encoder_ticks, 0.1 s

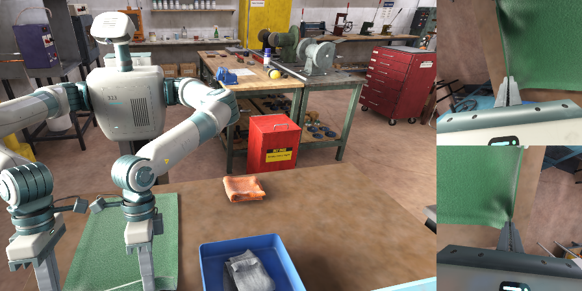R joints 98 18 -99 67 -94 75 -40, 817 -113 950, 30 1 -95, 95 0 30, 3. L joints 101 14 -105 64 91 -72 -39, 819 84 947, 30 0 -95, -95 0 -30, 3. Torso joints 642. Base. Camera 1198 167 1499, -86 17 -49, 19 98 0
3164,2256,924,2810,982,2904,1590,3,3195,2207,851,2782,3082,1229,1608,3,642,0,0,2048

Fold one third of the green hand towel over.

3203,2310,912,2972,976,2915,1696,1,3240,2262,841,2945,3068,1222,1713,0,643,0,0,2048
